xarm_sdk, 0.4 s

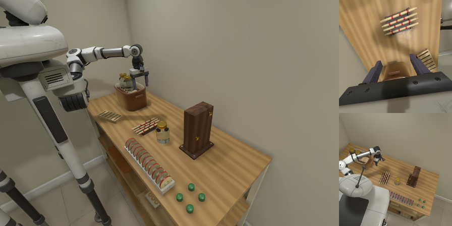R 650 41 1065, 0 1 -100, -99 16 0, 76. Base. Camera 73 -778 1456, 61 60 -53, 68 -73 -4
arm.set_servo_cartesian([649.7, 41.2, 1064.8, 180.0, 0.5, -99.3])
arm.set_gripper_position(586)
base.move(0.0, 0.0, 0.0)

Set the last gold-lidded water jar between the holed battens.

arm.set_servo_cartesian([616.6, -71.4, 1042.5, 180.0, 0.2, -101.8])
base.move(0.0, -0.1, 0.0)
